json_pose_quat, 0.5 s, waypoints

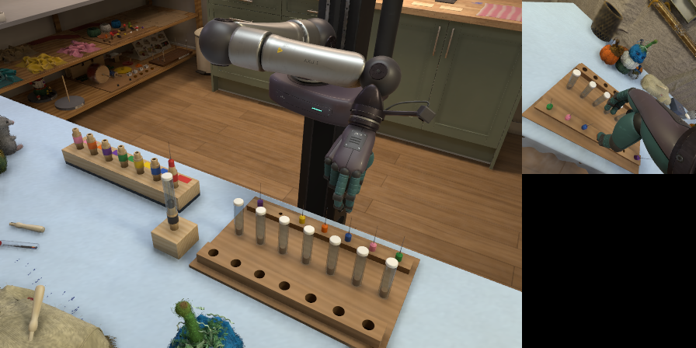R 438 355 137, 0 -1 -100, 99 16 0, 45, tips 15 16 124, 24 77 126, 6 77 125, -10 40 66, -22 39 59. Base. Camera 1062 639 666, -63 -52 -58, -64 77 1
{"arm": {"position": [0.438, 0.355, 0.137], "rotation": [0.003, 0.647, 0.763, -0.003], "gripper": 0.045, "thumb": [0.015, 0.016, 0.124], "index": [0.024, 0.077, 0.126], "middle": [0.006, 0.077, 0.125], "ring": [-0.010, 0.040, 0.066], "little": [-0.022, 0.039, 0.059]}, "base": [0.000, 0.000, 0.000]}

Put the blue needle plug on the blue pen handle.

{"arm": {"position": [0.436, 0.364, 0.115], "rotation": [0.003, 0.647, 0.763, 0.005], "gripper": 0.046, "index": [0.024, 0.077, 0.125], "middle": [0.006, 0.078, 0.125], "little": [-0.021, 0.039, 0.059]}}
